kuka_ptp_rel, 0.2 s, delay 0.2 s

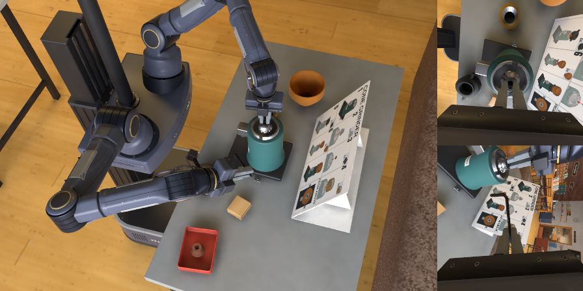R joints 87 59 102 107 133 -45 -123, 498 -276 311, 60 62 -50, 35 36 87, 4. L joints -12 53 38 75 135 -80 152, 493 -40 242, 0 1 -100, 100 9 0, 9. Torso joints 538. Base. Camera 714 -918 1503, -22 50 -84, 96 28 -9

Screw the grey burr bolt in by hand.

R: GRIP(0.0)
L: PTP_REL {A1 0.63, A2 0.37, A3 1.19, A4 -0.10, A5 -0.83, A6 -0.59, A7 -6.34}
L: GRIP(0.4)
